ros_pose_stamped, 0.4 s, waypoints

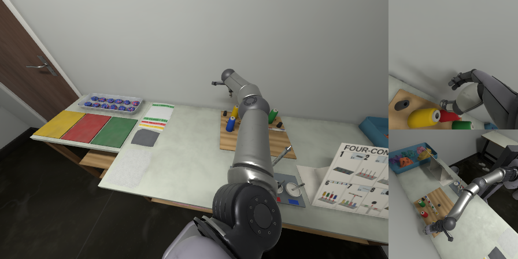R 432 -728 190, -10 -19 -98, 24 -96 16, 34, tips 12 16 104, 20 63 106, 5 63 105, -8 34 56. Base. Head -45 49. Camera 105 -59 652, 46 -47 -75, -71 -70 0
pose: {position: {x: 0.4319, y: -0.7280, z: 0.1905}, orientation: {x: 0.987, y: 0.118, z: -0.059, w: 0.089}}
gripper: {position: 0.0338}
thumb: {thumb_x: 0.0124, thumb_y: 0.0165, thumb_z: 0.1042}
index: {index_x: 0.0197, index_y: 0.0629, index_z: 0.1057}
middle: {middle_x: 0.0053, middle_y: 0.0628, middle_z: 0.1054}
ring: {ring_x: -0.0082, ring_y: 0.0336, ring_z: 0.0556}
base: {forward: 0.0000, left: 0.0000, turn_left: 0.000}
head: {pan: -0.791, tilt: 0.849}

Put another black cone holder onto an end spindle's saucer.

pose: {position: {x: 0.4320, y: -0.7281, z: 0.0907}, orientation: {x: 0.987, y: 0.118, z: -0.059, w: 0.089}}
gripper: {position: 0.0341}
thumb: {thumb_x: 0.0125, thumb_y: 0.0162, thumb_z: 0.1042}
index: {index_x: 0.0197, index_y: 0.0631, index_z: 0.1057}
middle: {middle_x: 0.0052, middle_y: 0.0626, middle_z: 0.1047}
ring: {ring_x: -0.0082, ring_y: 0.0336, ring_z: 0.0557}
